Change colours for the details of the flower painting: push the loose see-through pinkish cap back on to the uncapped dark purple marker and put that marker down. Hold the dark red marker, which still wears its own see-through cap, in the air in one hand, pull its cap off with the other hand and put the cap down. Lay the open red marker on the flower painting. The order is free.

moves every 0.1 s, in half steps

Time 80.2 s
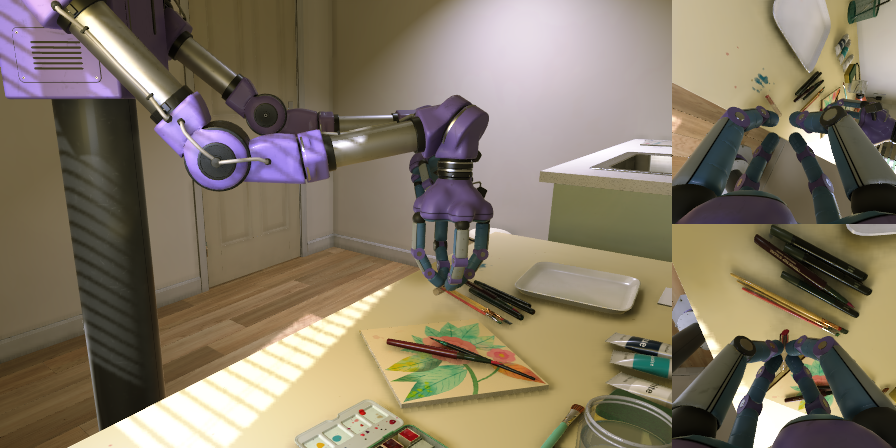C515 R551579459497600492505493400010t500486678i515502677m502515678r486498677 L568564531515569429570442458029t500524678i524500678m500476679r476500679

R474500519503538503500
R472502518503538503500i490496495r508505495
R472500518501536503500
R475502517501534503500
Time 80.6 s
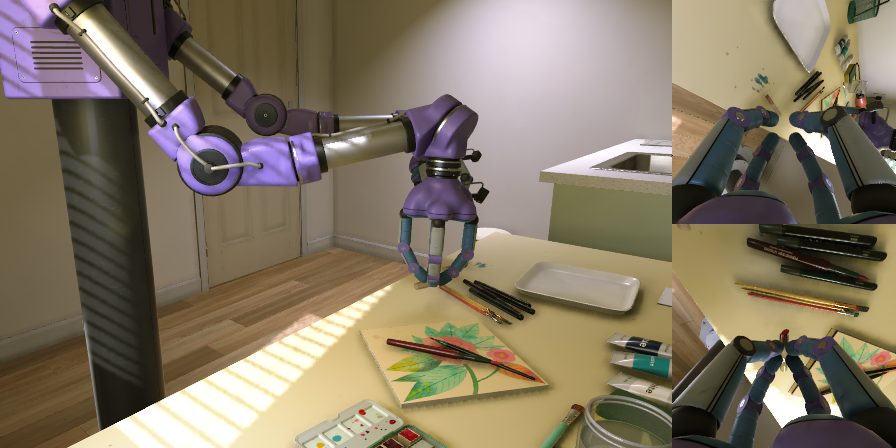C515 R546579463494600495477494403010t500486678i515502677m502515678r486498677 L568564531515569429570442458029t500524678i524500678m500476679r476500679

R481512513502528501500
R485522509502520501500
R491526505i491495495r508506496
R497524501
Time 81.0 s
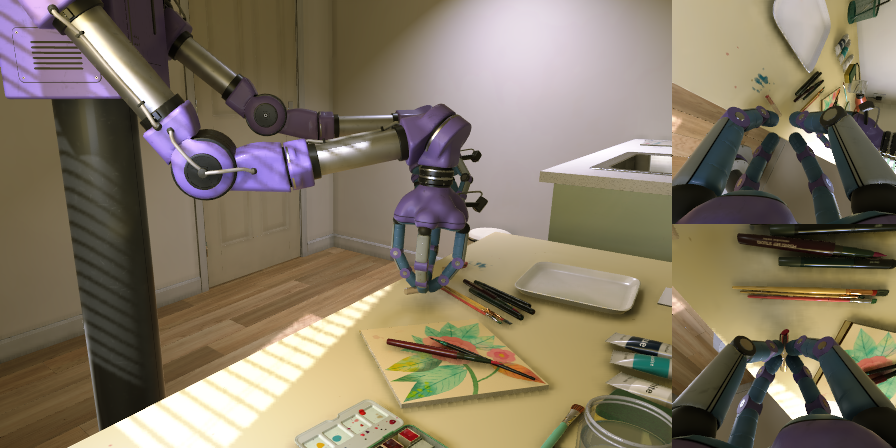C515 R543583465493600497466495406010t500486678i515502677m502515678r486498677 L568564531515569429570442458029t500524678i524500678m500476679r476500679

R500512500500500500500
R500504500
hold
Ri491498495m498490494r508502495
hold
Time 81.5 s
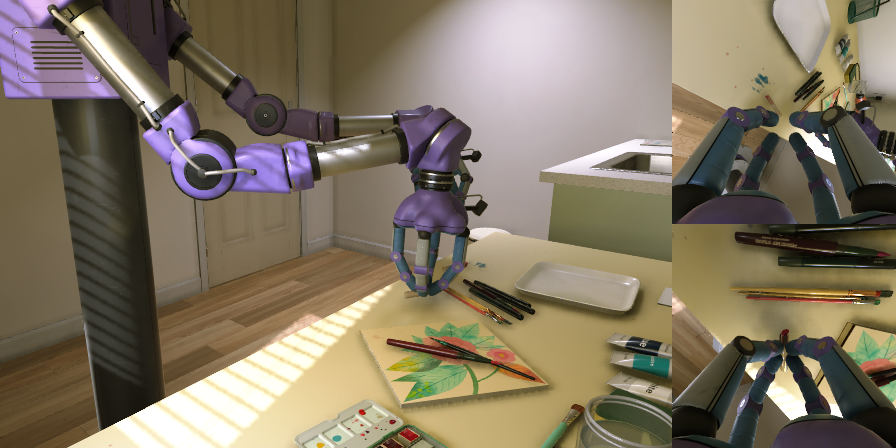C515 R543584465493600497466495406010t500486678i515502677m502515678r486498677 L568564531515569429570442458029t500524678i524500678m500476679r476500679

R500502500
R500506500
R500512500
R500518500
